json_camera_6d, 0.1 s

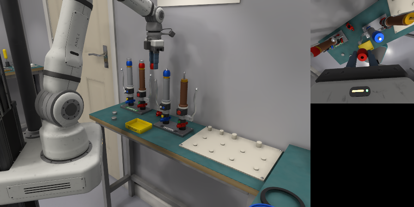R -7 -178 1077, -2 94 35, 43 32 -85, 32. Camera 499, 0 -94 -35
{"arm": {"position": [-0.007, -0.178, 1.077], "rotation": [0.905, -0.134, 0.404, 0.425, 0.318, -0.847], "gripper": 0.032}}

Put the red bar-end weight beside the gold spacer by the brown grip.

{"arm": {"position": [0.037, -0.193, 1.037], "rotation": [0.943, -0.101, 0.317, 0.333, 0.332, -0.883], "gripper": 0.023}}
